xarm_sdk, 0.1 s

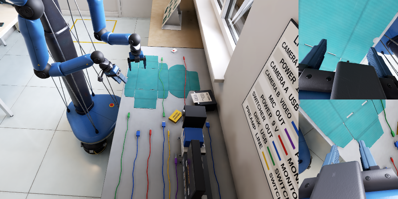R 375 -11 854, 48 28 -83, 87 -3 49, 47. L 372 184 823, 4 2 -100, -79 -62 -4, 94. Base. Camera 955 -733 1720, -31 58 -75, 88 48 1
right.set_servo_cartesian([375.1, -10.7, 853.7, 149.5, -14.7, 96.6])
right.set_gripper_position(429)
left.set_servo_cartesian([372.5, 183.8, 822.8, -177.6, -0.6, -52.0])
left.set_gripper_position(850)
base.move(0.0, 0.0, 0.0)

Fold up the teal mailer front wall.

right.set_servo_cartesian([351.7, 34.7, 850.2, 144.5, -12.4, 111.8])
right.set_gripper_position(406)
left.set_servo_cartesian([342.5, 187.1, 821.0, -177.3, 0.1, -59.8])
